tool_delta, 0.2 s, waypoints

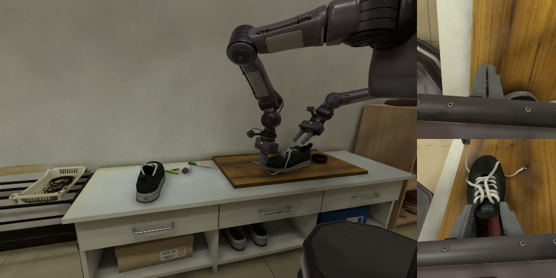R 469 252 976, -69 64 -32, -42 0 91, 40. L 241 331 811, -11 99 -3, -25 0 97, 1. Base. Camera 808, 1 25 97, 100 -2 0

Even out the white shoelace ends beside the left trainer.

R500500501500500500500 L504502528500499501499 B500500500
